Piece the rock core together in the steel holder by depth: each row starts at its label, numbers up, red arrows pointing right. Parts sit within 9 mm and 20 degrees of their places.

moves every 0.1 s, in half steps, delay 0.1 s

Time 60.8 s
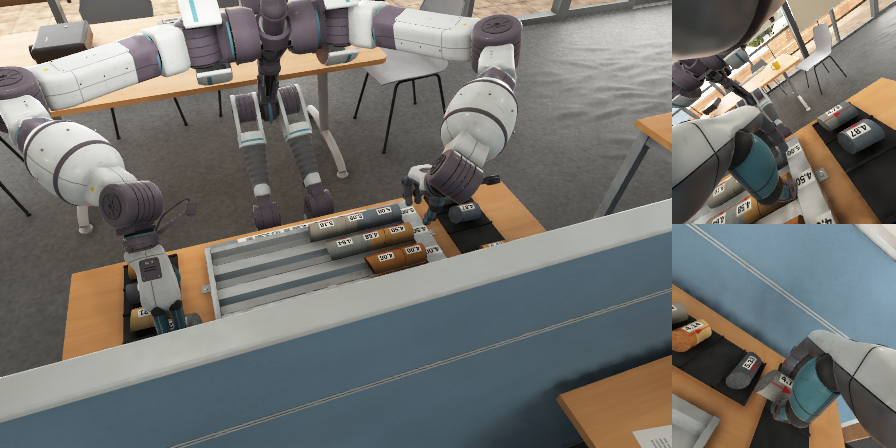C545 R429687379504599489532489406041t521528653i530589654m506589654e325621476 L559690464497600509531509405049t521477653i530408654m505408655e605617535

R594496600 L586504604502502501500e560504606
R592500599502500501500 L579510593e549508596
R595494596 L566506576e535504579
R594500598 L547514557
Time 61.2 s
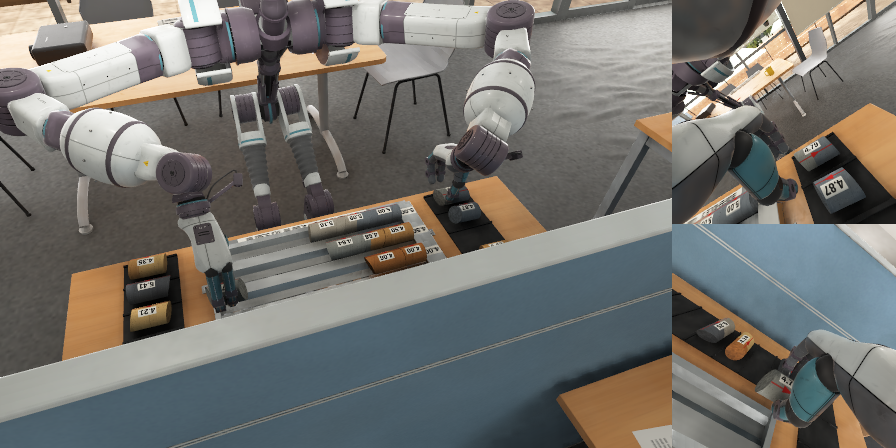C545 R448686401504599489532489406041t521528653i530589654m506589654e331621471 L576691485497600509530510405049t521477653i530408654m505408655e616617556

R592504597 L532516538
R593504596e565498456 L517512518
R593504596500502500500e574492453
R583506586e576496455
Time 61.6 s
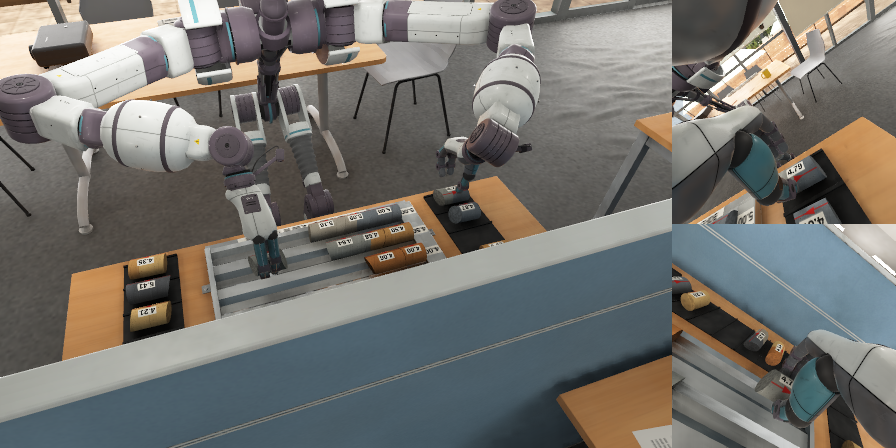C545 R468687422504599490532489406041t521528653i530589654m506589654e345621462 L581693492497599510530510405049t521477653i530408654m505408655e618619561

R569508573e567502463
R550512554e553502473
R534510536e540500481
R515508518
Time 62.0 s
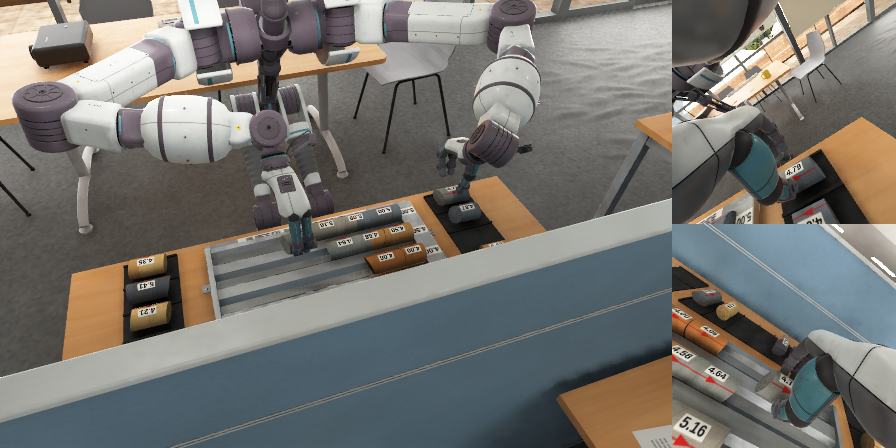C545 R481689436503599489531489406041t521528653i530589654m506589654e357621456 L582693492497599510530510405049t521477653i530408654m505408655e618619561

R504502506
hold
hold
R500514500 L503518503500502500500
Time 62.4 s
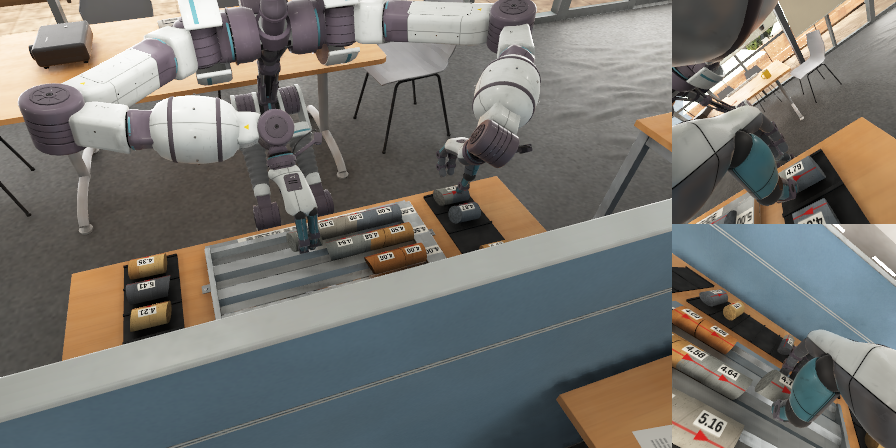C545 R482690437503599490531489406041t521528653i530589654m506589654e358622456 L581693492497599510530510405049t521477653i530408654m505408655e618619561

R503530499 L505536504
R510546501501502498500 L503548503
R518550504e525524489 L500544500e496510494
R519546506500500500500e526520490 L500534500
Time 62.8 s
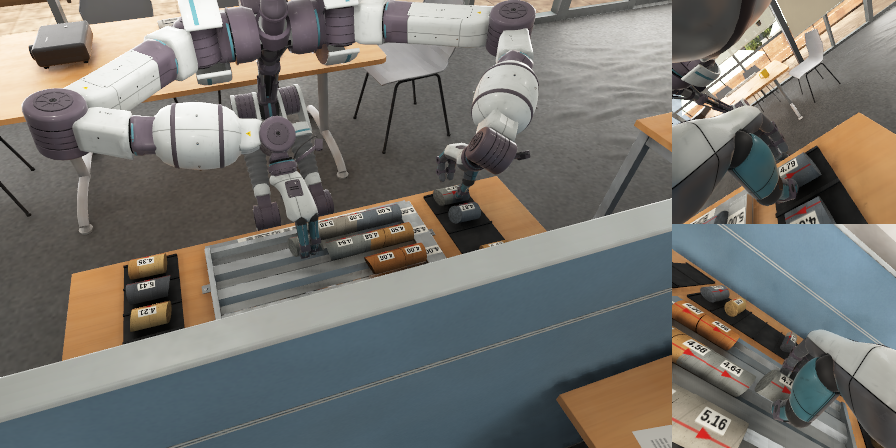C545 R484698437504599490530490405041t521528653i530589654m506589654e361627454 L582701492497599510529511405049t521477653i530408654m505408655e618622560

R517536506e524516491 L500520500
R513524506 L499512502
R509514505
R508508502 L500500500
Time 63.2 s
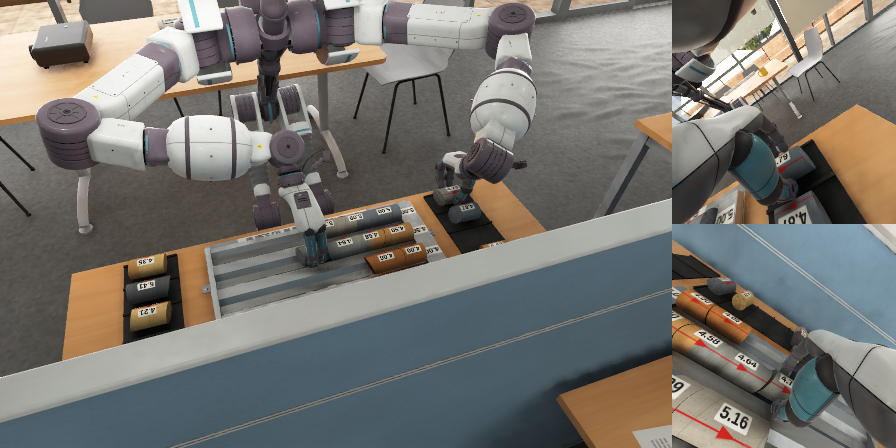C545 R487705438503599490531490405041t521528653i530589654m506589654e365630453 L582705492497599510529511405049t521477653i530408654m505408655e618623560

R507506504
hold
hold
hold
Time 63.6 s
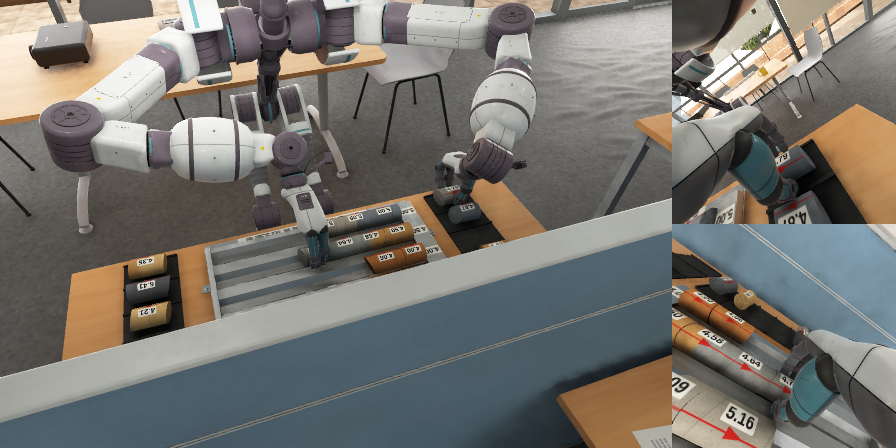C545 R488706439503599490530490405041t520528653i529589654m506590654e366630452 L582705492497599510529510405049t521477653i530408654m505408655e618623560

Rt505529492i500480495m500490497
R502504501t504522495i500485497m500492498 Lt500498500m500502499
R502502501t501508499i500495499m500497499 L500504500t500495500i500504500m500506499
R502500501t500499500i500501500m501500500 L500506500t500500501m500505500
Rm500501500 Lt500501500m500504500
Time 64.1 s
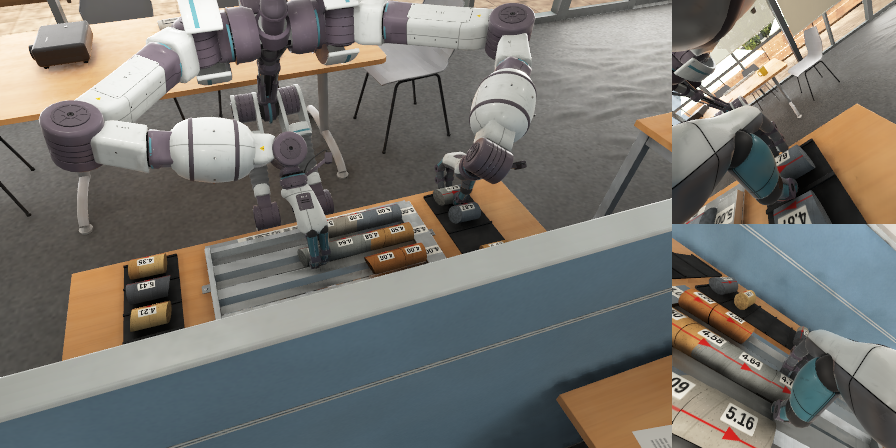C545 R488706439503599490531490405043t520527653i530590655m506591654e366630452 L582706492497599510529510405044t521476653i530411654m505411654e618623560

R501498503t500499500i500501500 Li500500501m500499501
Rm500501500 Lt501487498i500505499m501503499
R500498500t500499500i500502500m500502500 Lt502475495i500512497m501506498
R500490500t500499500 Lt503467492i500518495m501510497
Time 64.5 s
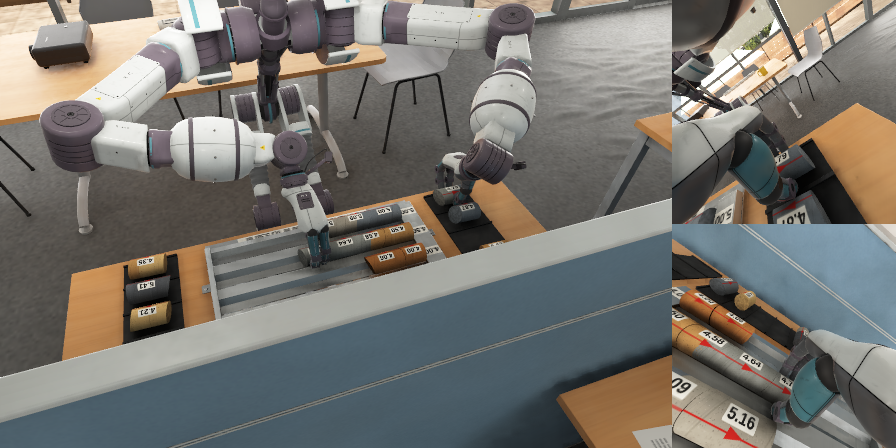C545 R488705439503599490531490405046t520525653i530591655m506592654e366630452 L582706492497599510529510405042t521475653i530412654m506412654e618623560

R500480500t500498500i500501500m500501500 L500498500t503469492m500510497
R500464500t500499500i500499500m500499500 L499488502i500519496m500511497
R499452497500498500500t501499500i500499500m500499500e491468503 L499474502
R495446482500486500500e475462511 L500452500
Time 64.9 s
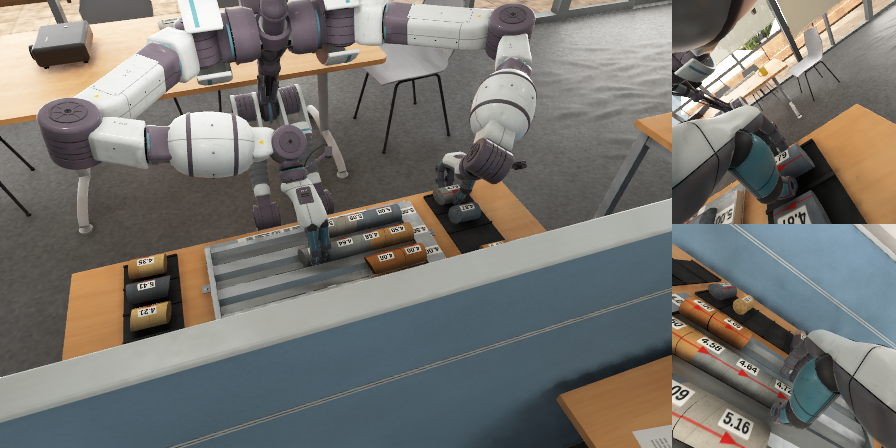C545 R488699439503599490531489406048t520524653i530592655m506592654e365626453 L582704492497599510529511405041t522474653i530412655m506412654e618623560

R492448460500470500500i500501500e453466521 L498436499500498500500i499519495
R488466433501450503500e432480528 L482432492500486500500
R486482413502436501500e431484532 L466436483500474500500
R487494412503438499500e450476526 L454456474502464501500
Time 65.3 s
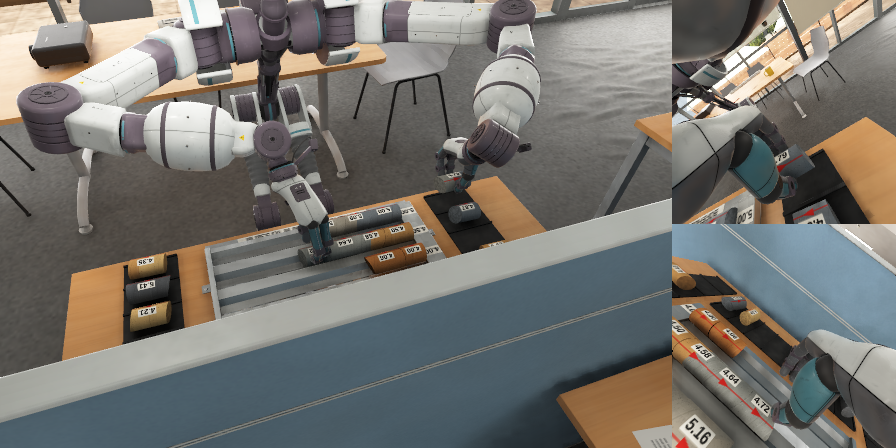C545 R487691427505600492560491421048t521524653i530592655m506592654e354621458 L579691491496599509538510408041t522474653i529412655m506412654e618618561

R487496422501446498500e469472517 L447478468502456501500
R490498434501450498500e487480508 L445494469501452503500
R491494438501454498500 L443494469499452502500
R491498443501458498500 L444496471499454502500
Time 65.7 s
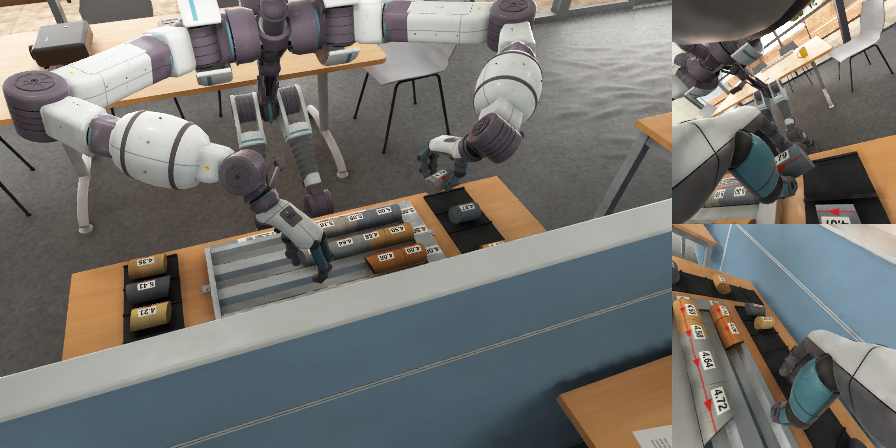C545 R485690412508600495585491448048t521524653i530593655m506592654e351616460 L567688484494599508566510426041t522474653i529412655m506412654e617617559

R491500443501460498500 L446496472499456502500e502498501
R493500443501460498500e514550488 L448496473499458502500e503496503
R492500441501456498500e522580484 L445494469499456502500e502498507
R489506436502452501500e535598482 L439498468499450502500e503500509
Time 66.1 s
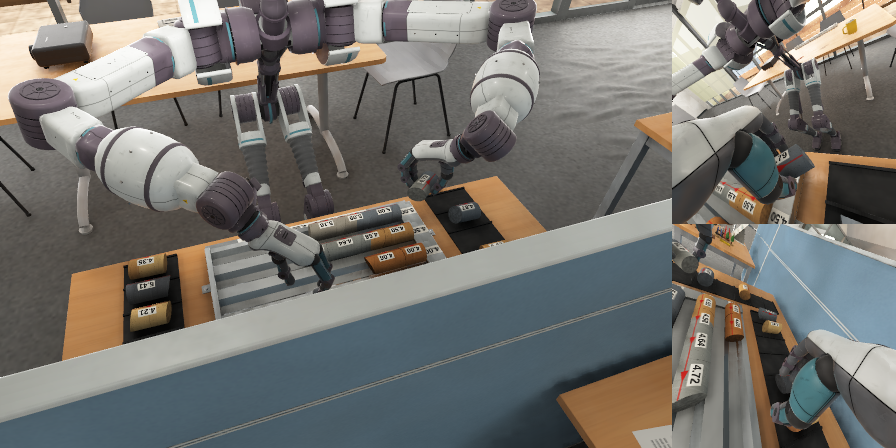C545 R483690400510600497597490476048t521524653i530593655m506592654e354625457 L555687478492599506586510450041t522474653i529412655m506412654e617617559

R489504429500448500500e561598476 L436496464497446501500e505498512
R491510430500446500500e581578472 L426498463497438503500e504496514
R492510428502446501500 L412496454497428503500e504490514
R493512437502452501500 L402494451499420504500e500484506
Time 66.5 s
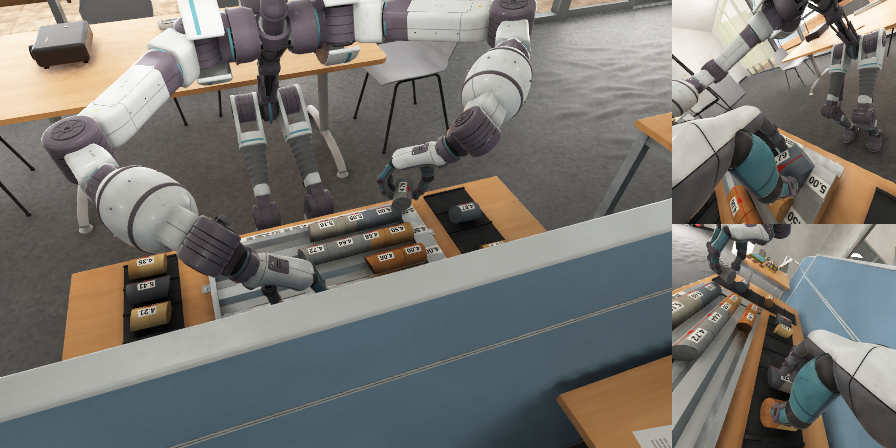C545 R482691384511599502598489515049t521524653i530593655m506592654e369641452 L540687469491600502599509493041t522474653i529412655m506412654e618615560

R496516454499464502500 L400494451497420503500e494468498
R496514473499478502500 L407496455497426503500e487454487
R497508489 L421496464497438503500e482446479
L435496468495448503500e473432472
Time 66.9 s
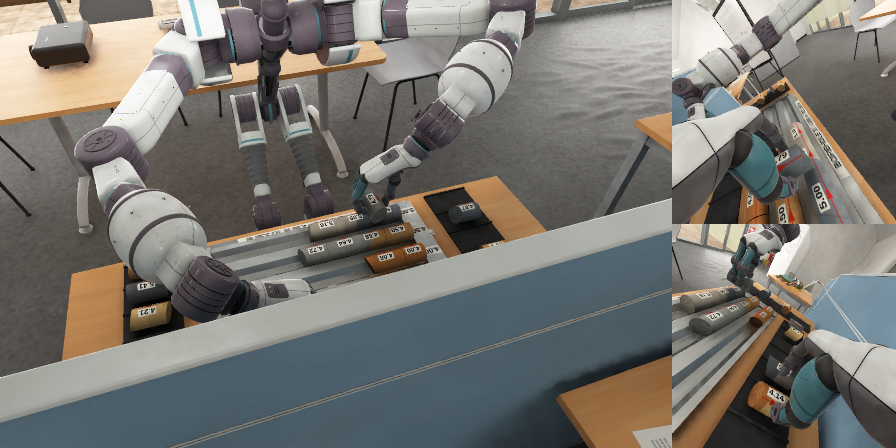C545 R481693378511599504594488533049t521524653i530593655m506592654e382643449 L521687459491600497589509544041t522474653i529412655m506412654e615606557

L440498472496454501500
L449500477497462501500
L459498483497472501500
L469500486497476501500
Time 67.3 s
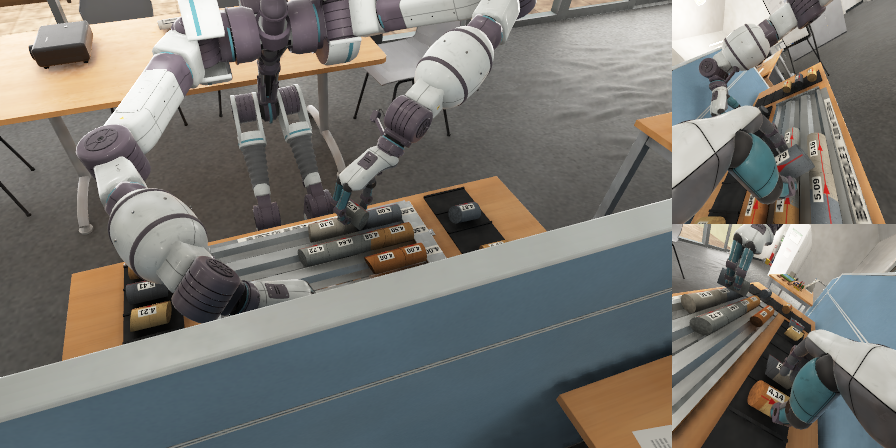C545 R481693378510599504594489532049t521524653i530593655m506592654e383642449 L511687453492600494573510567041t522474653i529412655m506412655e605588548

L473500487498476499500e438416463
L470498488500478500500e454448468
L468498488500478500500e483496475
L471500486500476500500e506542477
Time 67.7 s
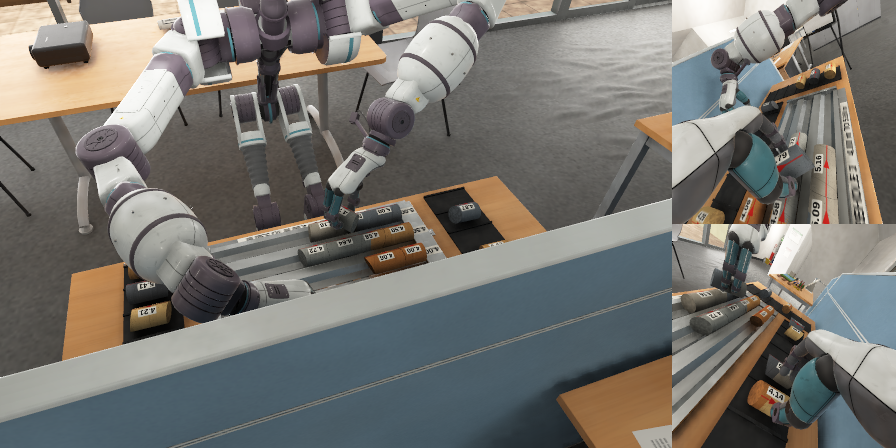C545 R481693378510599504594489532049t521524653i530593655m506592654e383642449 L504687450493600493561510579041t522474653i529412655m506412654e597578542

L461500477498468499500e515572467
L449500471498456499500
L439500468498450499500
L428498462500444500500e439534409
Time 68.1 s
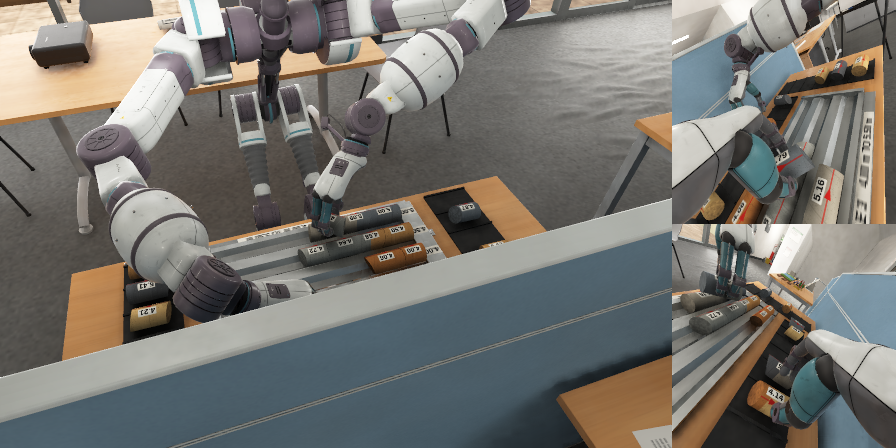C545 R481693378510599504594489532049t521524653i530593655m506592654e383642449 L495688444496600491535510593041t522474653i529412655m506412654e596591531

L416500456500434500500e404516387
L410504454498430499500e380508379
L414506459499436497500e368506388
L429508466499446497500e382504411
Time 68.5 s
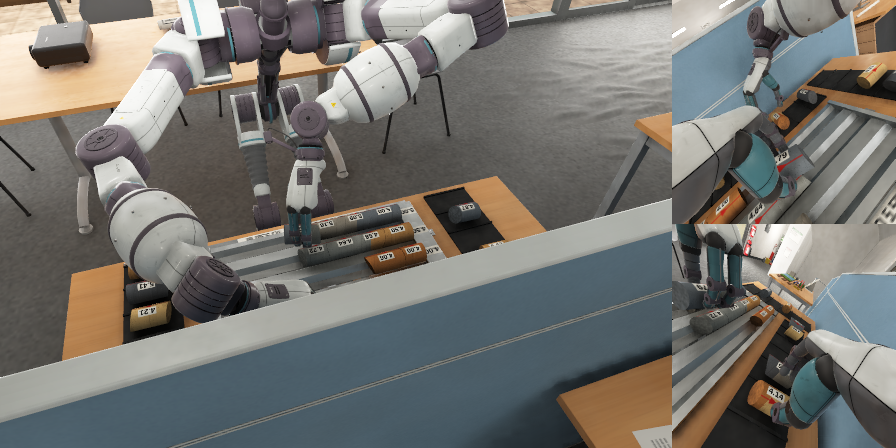C545 R481693378510599504594489532049t521524653i530593655m506592654e383642449 L477688435500600490488510599041t522474653i529412655m506412654e574594508

L449508475499460497500e409508437
L471510486501476498500e441508462
L489504496501490498500e471500484
Lt502470492m500511496
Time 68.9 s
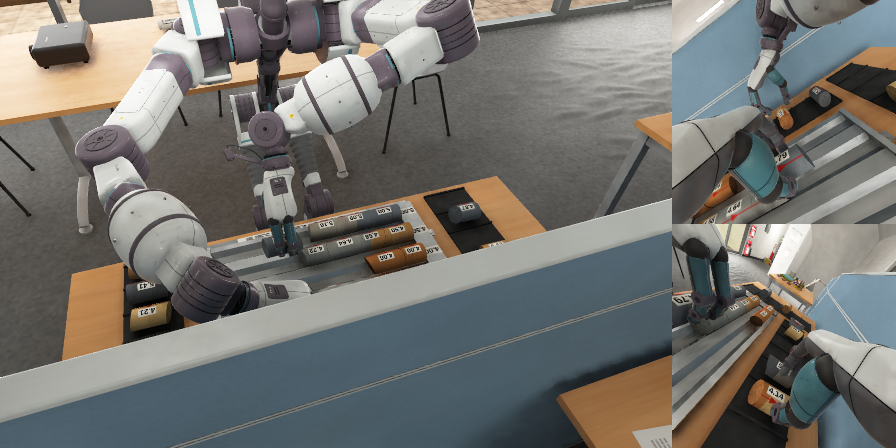C545 R481693378510599504594489532049t521524653i530593655m506592654e383642449 L470690431503600490469510594041t522474653i529412655m506412654e561595499

hold
hold
hold
hold
L501500498
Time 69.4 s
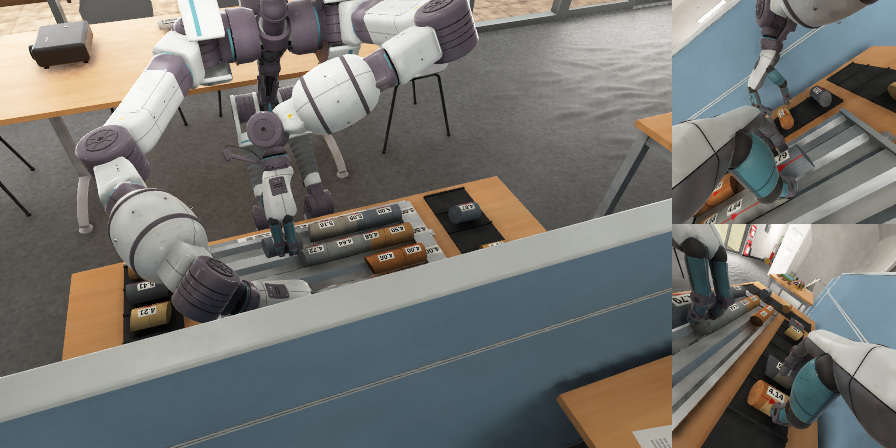C545 R481693378510599504594489532049t521524653i530593655m506592654e382643449 L470690431503599490469510594041t522474653i529412655m505412654e561595499

hold
hold
hold
R500518500 L501512496500504500500
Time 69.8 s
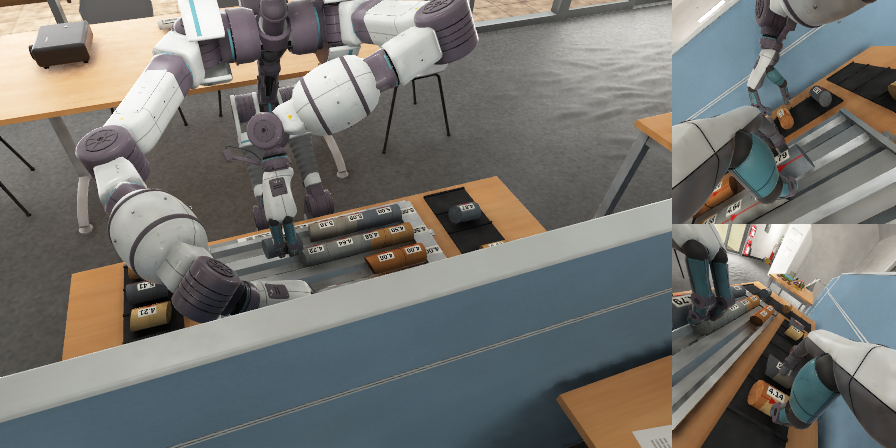C545 R481693378510599504594489532049t521524653i530593655m506592654e382643449 L470690431503599490469510594041t522474653i529412655m505412654e561595499

R500538500500502500500 L504528495500506500500
R500550500 L504544495500506500500e504528493
R501544498 L501550498e495526490
R500534500 L500546500e495526490
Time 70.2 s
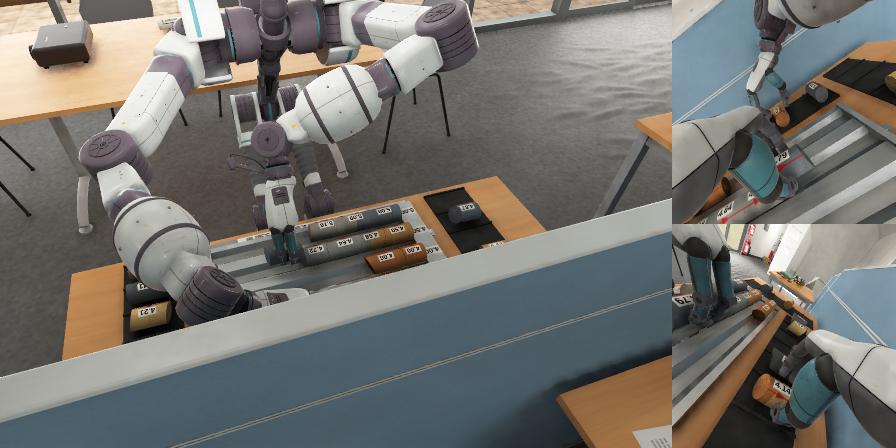C545 R481702377510599504594489531049t521524653i530593655m506592654e383647449 L471699430503599490473510596041t522474653i529412655m505412654e561600497

R499522502 L501538503e498524493
R500506500 L504522501
R499506502 L505514504
R500500500m500501500 L506504502
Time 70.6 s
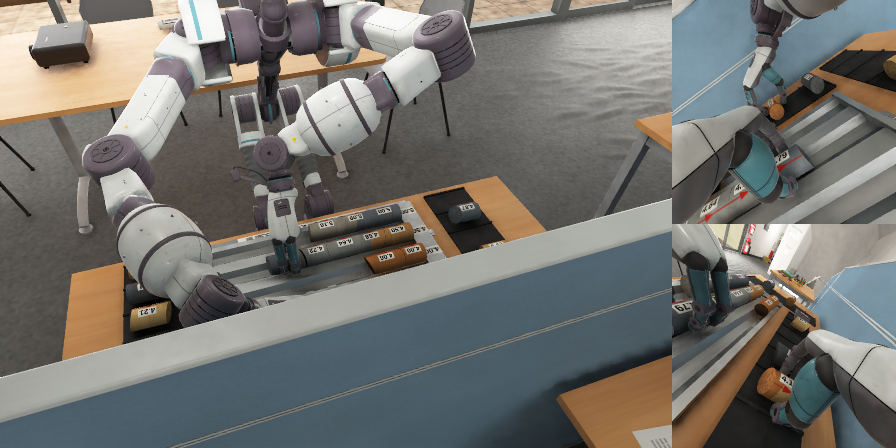C545 R481705377510599504594489531049t521524653i530593655m506592654e383649449 L471705430503599490473510596041t522474653i529412655m505412654e561604496

L505504504
L504502501
Lt501470492i501518495m501511496
hold
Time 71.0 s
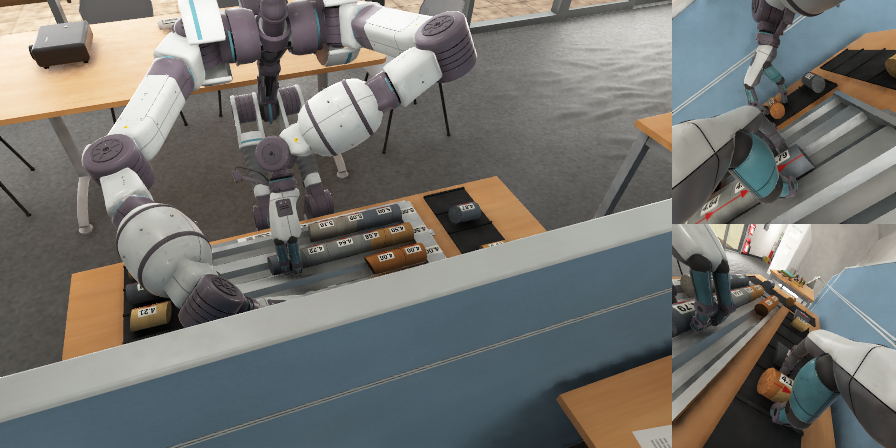C545 R481705378510599504594489531049t521524653i530593655m506592654e383649449 L472705431503599490472510596041t522474653i529412655m505412654e562605497

hold
R500504500t500503500i500497500m500497500 Lt500484497i500509498m500506498
R500506500t500505500i500495500m500495500 Lt500499500i499500500m499500500
Rm500501500 Lt500501500i499499500
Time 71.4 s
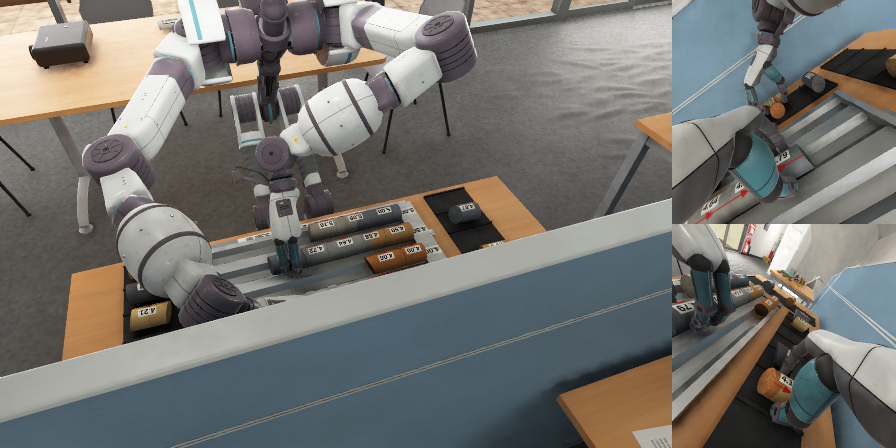C545 R481705378511599504594489531045t521526653i530591655m506591654e383649449 L472705431503600490472510596042t522474653i530412655m506412654e562605497

Rt500499500i500501500m500501500 Lm500499500
Rt501510498i500494499m500497499 L501500498t500501500i500499500
Rt502521495i500486497m500492498 L500498500i500499500m500499500
Rt503530492i500479495m500489497 L500490500t500503500i500497500m500497500
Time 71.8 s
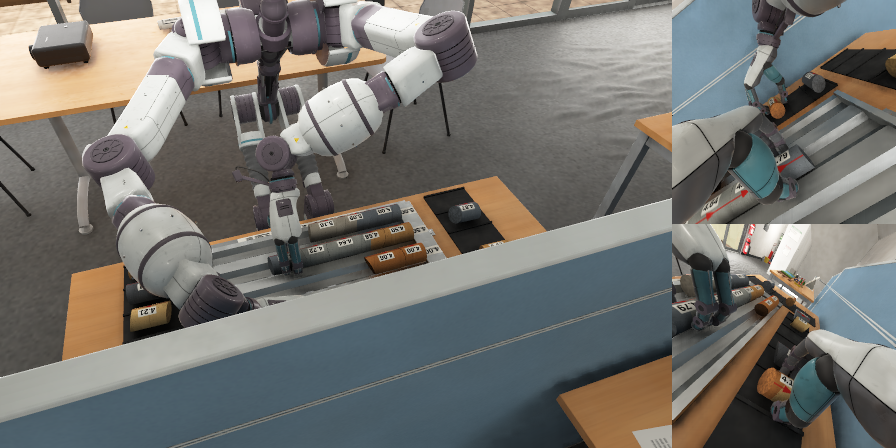C545 R481705378511599504594489531043t521528653i530590655m506591654e383649449 L472705431503599490472510596046t522477653i529410655m505411654e562604497

R500502500 L500480500
R500492500i499480495m500489497 L501464498m500498500e502476507
R500478500 L504454499t499500500e506464513
R500454500 L525448508t499499500e525464525
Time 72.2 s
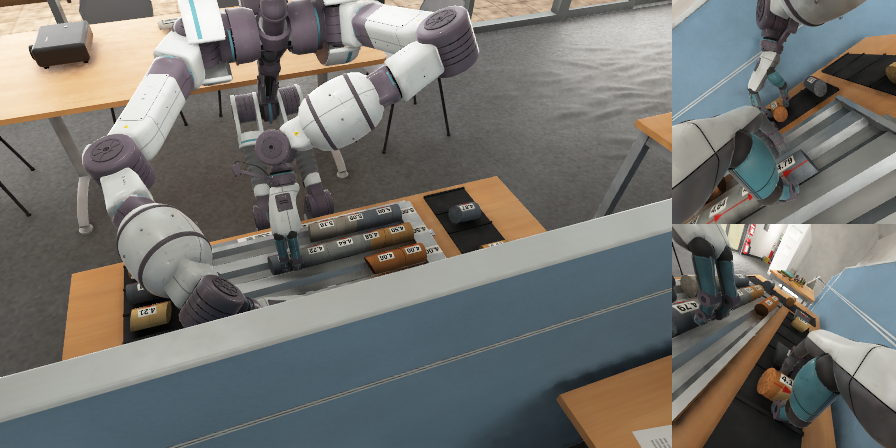C545 R481704377510599504594489531041t521528653i529589654m505589654e383647450 L472698430503599490473511596050t522479653i529408655m505408654e563599499

R501438504499502502500t503529492 L551456523t499498500e550468541
R510420514498514499500 L588464533e579476561
R519426533500530500500 L614484544e600486579
R526448549499546502500e420462518 L618492545e599494585
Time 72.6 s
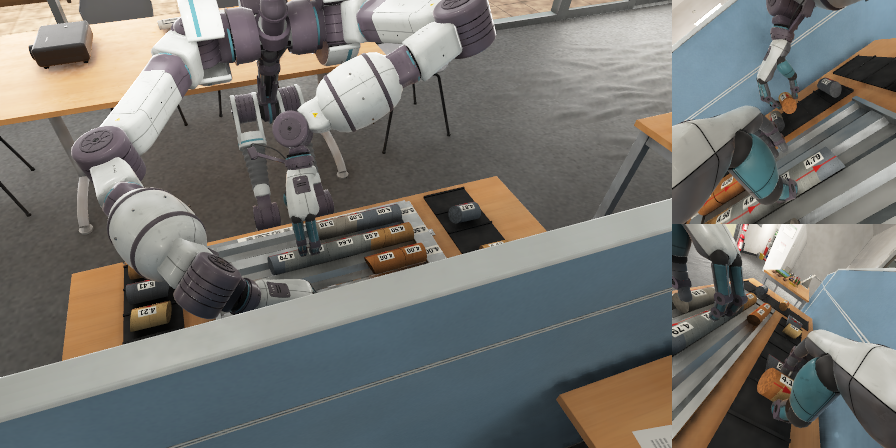C545 R483690380510599502597490521041t521528653i529589654m505589654e376641450 L489691437503599490472511596049t521477653i529408655m505408654e578595511

R533476561500556500500e417456521 L608496542e588498584
R532490563499558497500e426452522 L596496535e577500580
R529492558499554497500 L587498530e564504574
R529496554499550497500 L581500529e557506571
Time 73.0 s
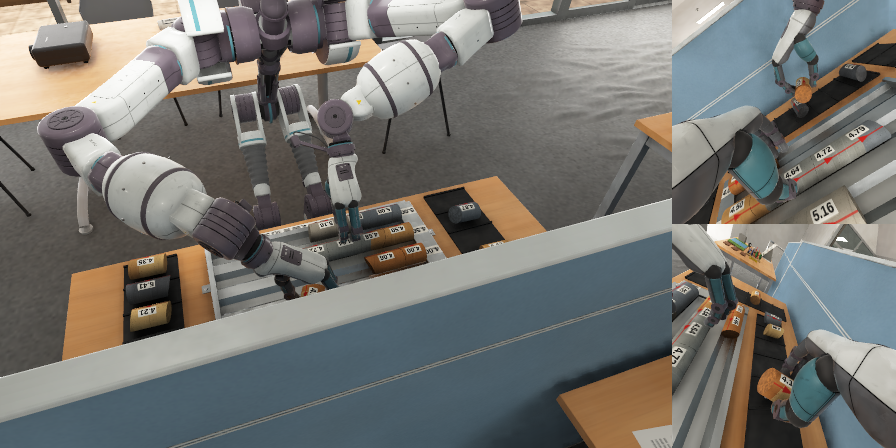C545 R489687393509600498598491481041t521528653i529589654m505589654e362631454 L510691445503599490473510596049t521477653i529408655m505408654e595595528

R529496552499548497500 L579498528500498500500e552506572
R528498551499546497500e488478505 L577498527e550506573
R528496551499544497500e497510501 L575498529e549506577
R528498551500546500500e508540496 L575500529e546510578
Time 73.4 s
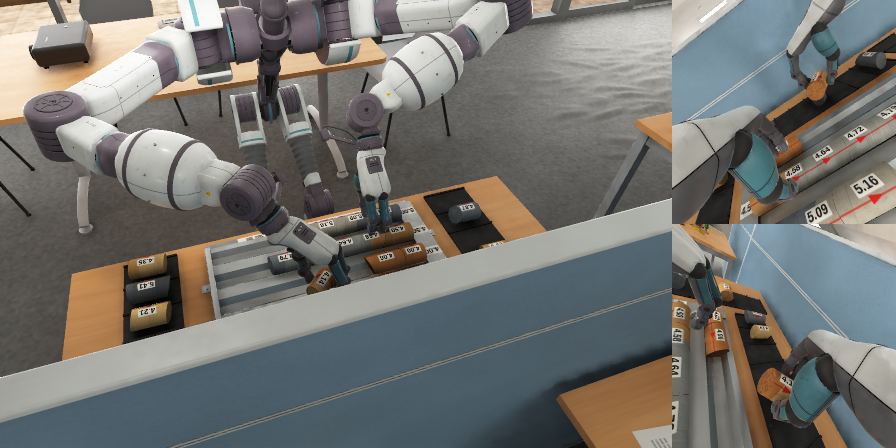C545 R495687404509599495586490449041t521528653i529589654m505589654e359627455 L527690451503599490472510595049t521477653i529408655m505408654e606596544

R532500557500554500500t502529492e524564491 L587500530e550518592
R538502565498562499500e547568486 L601502537e551522609
R541504568498564499500 L617502542500500500500e553526629
R540504566498560499500 L624500545e548536638
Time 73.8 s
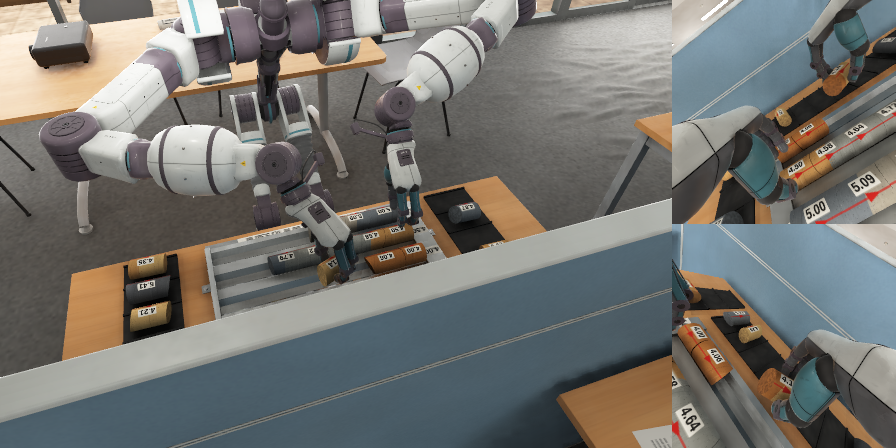C545 R502688417507599492557490419041t521528653i529589654m505589654e367638452 L547691459503599490472510595049t521477653i529408655m505408654e617601567

R531508554499550502500 L626502545e541550640
R521512538499536502500 L620506543e533570637
R512514523499522502500 L613506541e524588628
R505510510 L603508538e513582609
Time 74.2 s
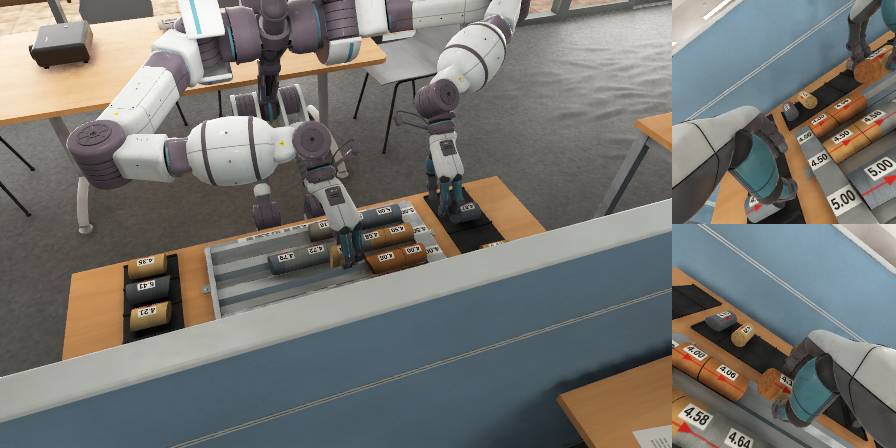C545 R507690425505599490532489406041t521528653i529589654m505589654e379641449 L573692469502600490472510596049t521477653i529408655m505408654e624615596

L588508533e503548587
L562512524
L538508512
R498498499499500502500 L517506506
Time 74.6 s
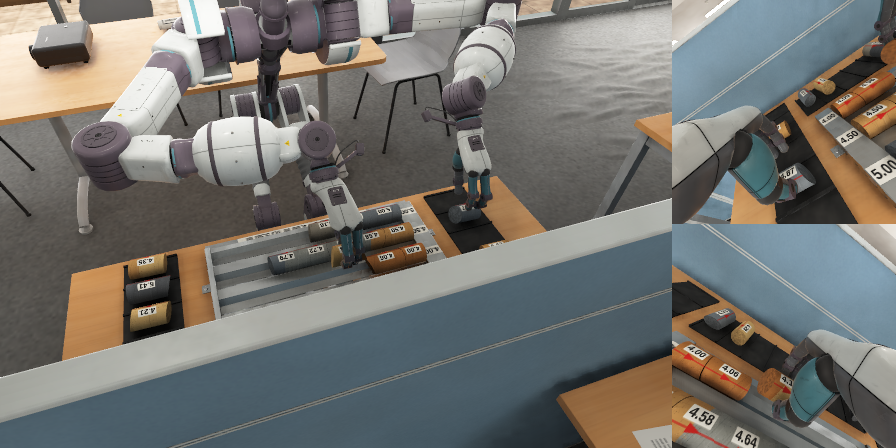C545 R507690426504599490531489406041t521528653i529589654m505589654e380641449 L587694474502600490472510596049t521477653i529408655m505408654e624623610

hold
R500498500t501529492
hold
L500500500498500499500
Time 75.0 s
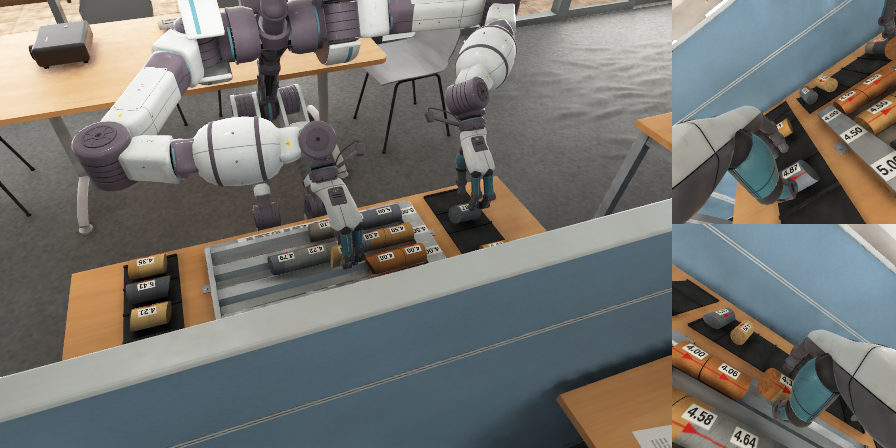C545 R507690425503599490532489406041t520528653i529589654m505589654e381641449 L588694474502600491472510596049t521477653i529408655m505408654e624623610

hold
hold
R502514501500502500500 L502516501t500502500i500498500m500497500
R504532501 L501534503i500497500
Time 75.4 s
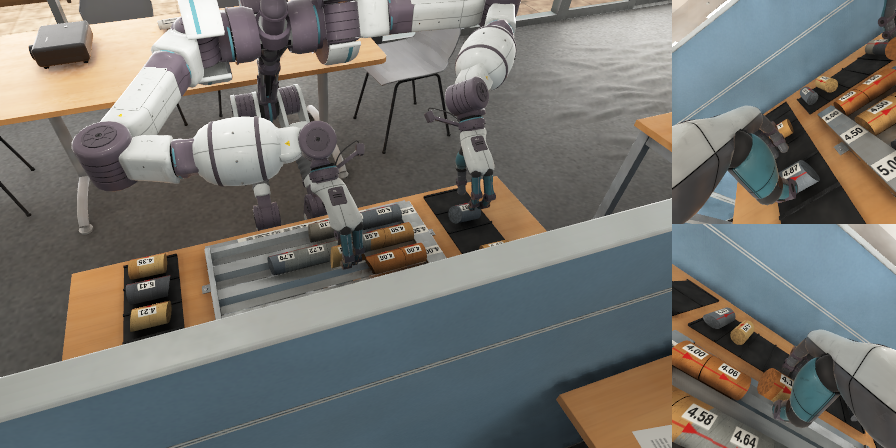C545 R507691425503599490531489406041t520528653i529589654m505589654e381641449 L588695474503599490472511595049t521477653i529407655m505408654e624623611

R511548504 L501546503
R517550506 L502544501
R518546508 L500536500
R517536506 L500522500
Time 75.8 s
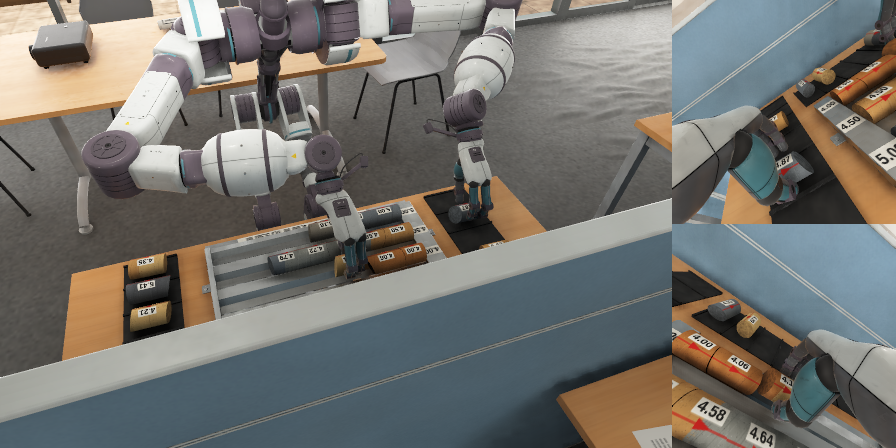C545 R510702426503599490531489405041t520528653i529589654m505589654e384648449 L588704475503599490472510595053t521478653i529405655m505405654e624625609

R515526505e515510499 L500510500
R511514504 L500504500
R509506505
R507504504
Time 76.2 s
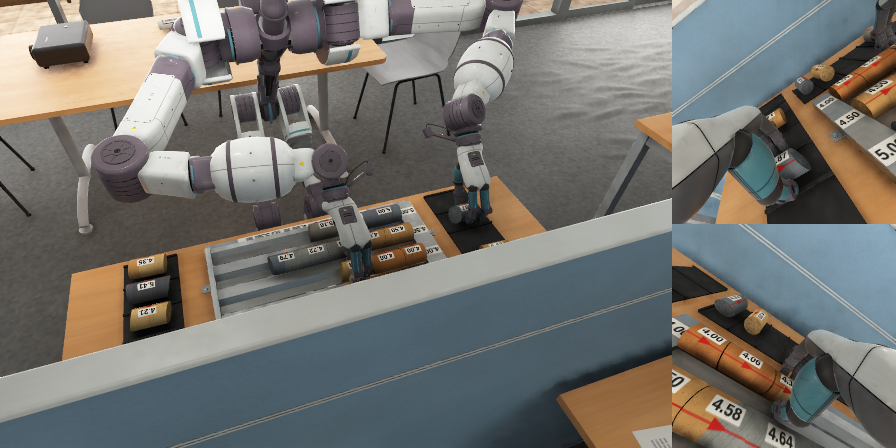C545 R512706427503599490531489405041t519528653i529589654m505590654e387649449 L588706475503599490472511595053t521478653i529405655m505405654e624626609

hold
hold
Rt503522495i500485497m501492498 L502504501t500497500i500502500m501502500
R502502501t501507499i500495499m500497499 Lt500494500i500505500m501505500
Rt500499500i500501500m500501500 Li500505500
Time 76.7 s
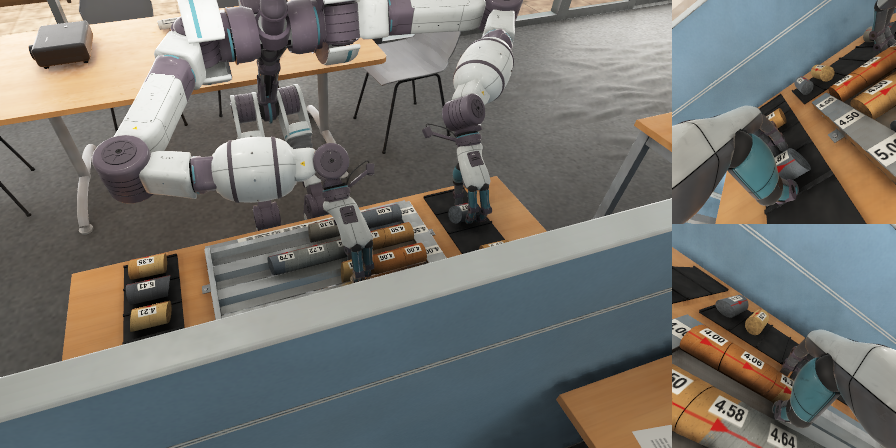C545 R513706427503599490531490405041t519528653i529589654m505590654e387650449 L588706475503599490472511595051t521477653i529406655m506406654e624626609

R501500503 Lt500495500i500506500m500505500
Rt500499500i500501500 Lt500501500i500506500m499500500
Rt500499500m500501500 L500502500t501490498i500507499m500503499
R500492500t500498500i500501500m500502500 L500502500t502478495i500513497m500507498
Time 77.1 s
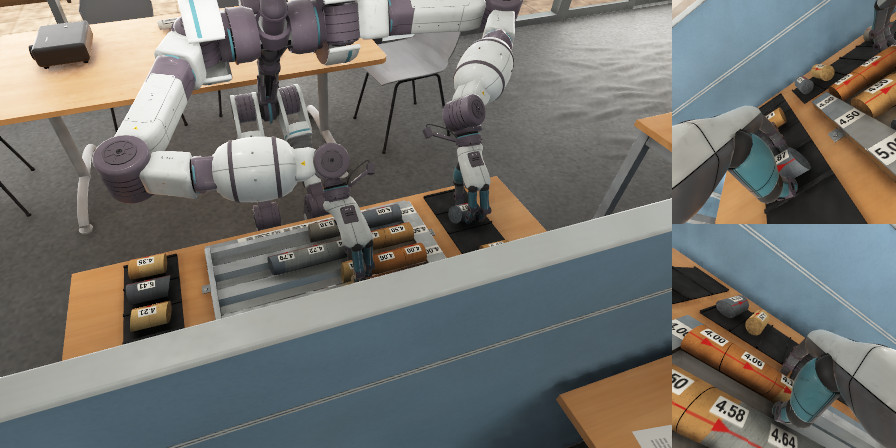C545 R513706427503599490531489405045t518527653i529592655m505592655e387650449 L588706475503599490472511595045t521475654i529410655m506409655e624626609

R500480500t501497500i500501500 L500500500t503468491i500519495m500510497
R500462500t501498500 L500488500
R496452501t502498500m500499500e497472497 L500474500t503469492i500520495m500511497
R477448494i501500500e477466499 L500452500
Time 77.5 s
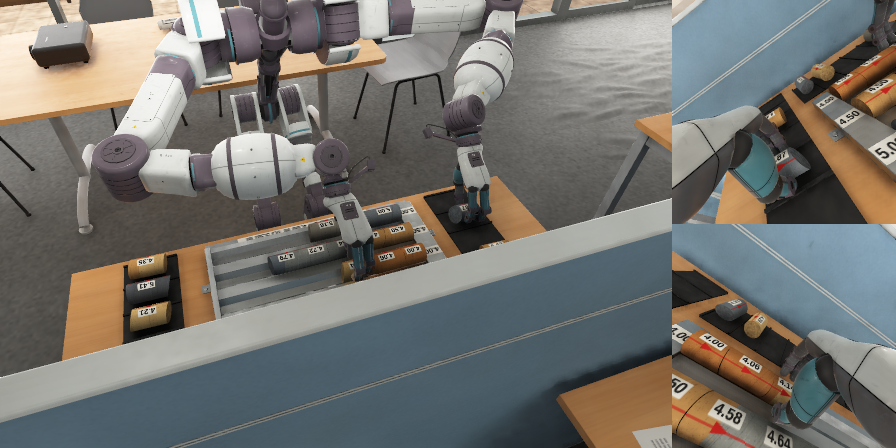C545 R513700427503599490531489405049t519524653i529593655m505594655e387646449 L589705475503599490472511595041t521472653i530411655m505410654e624625609

R450452486m501499500e450470505 L496436501e498484506
R412466473e415480516 L475430494
R385482467t501500501e388486529 L449432481
R369492462e376490539 L415456470
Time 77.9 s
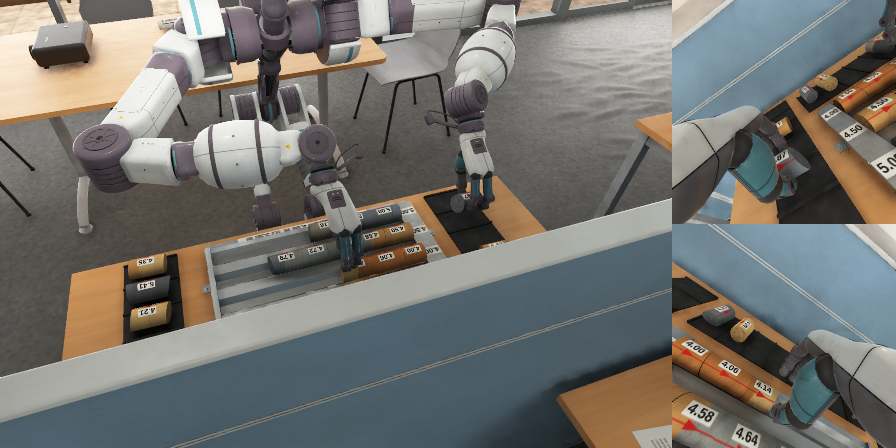C545 R500691424503599489531489405049t520523653i530592655m506593655e370641452 L586692474502599489472511595041t522472653i530411655m505411654e624621608

R369496462502502501500e376488546 L391478460503498499500
R371496462e382488552 L380492457
R371496462e382488560 L378494456
R371496464e390488565 L377494458
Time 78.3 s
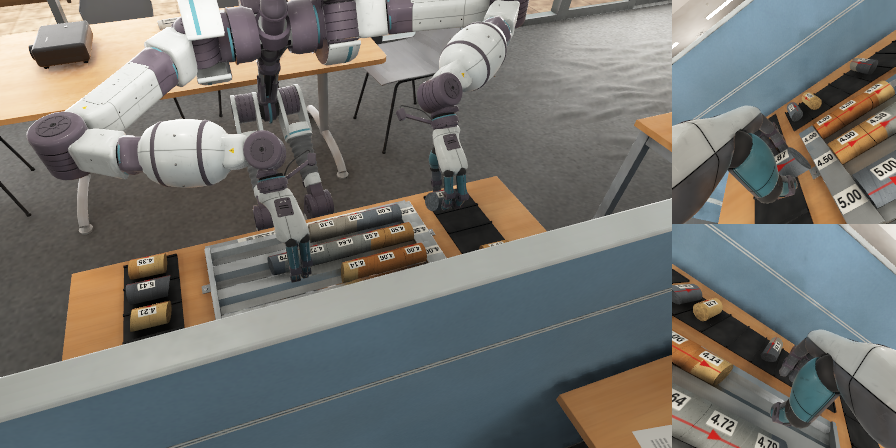C545 R472690416503599490530489405049t521524654i530592655m506593655e344639463 L563688465503599490471510595041t522472653i530411655m505411654e623612583

R371498464e393488570 L377494458
R371500464e402488573 L379494458
R371502462e410490576 L379496458
R373500463e418490576 L380496457
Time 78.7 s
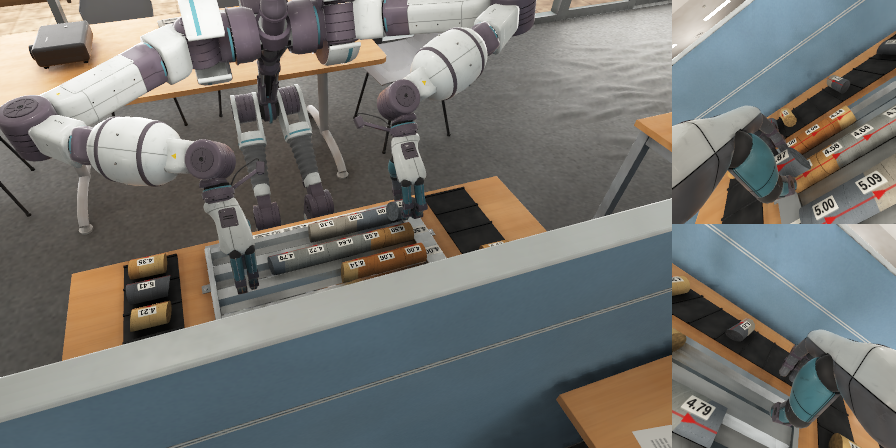C545 R445690408503599490530489405049t521524654i530592655m506593655e323636478 L537687456503599490471510595041t522472653i530411655m505411654e614606555

R371504464e427490575 L380498457
R371502464500502500500e434486573 L379498458500498500500
R375504465e441490571 L379498458
R388506468e453488560 L379500458
